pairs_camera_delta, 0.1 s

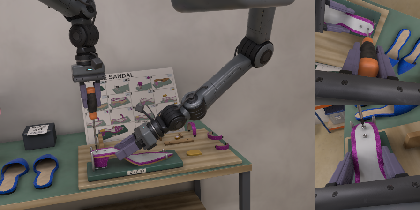R -123 152 1131, -85 53 -1, -17 -24 96, 54. L -205 -6 1078, 6 97 25, -94 14 -31, 30. Base. Camera 504, -7 -96 -25

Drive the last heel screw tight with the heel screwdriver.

R: position x=+0 y=+0 z=+0 grip=-5 | L: position x=+0 y=+0 z=+0 rotation rx=+0.0 ry=-0.2 rz=-0.1 grip=-8 | base forward=+0 left=+0 turn_left=+0.0
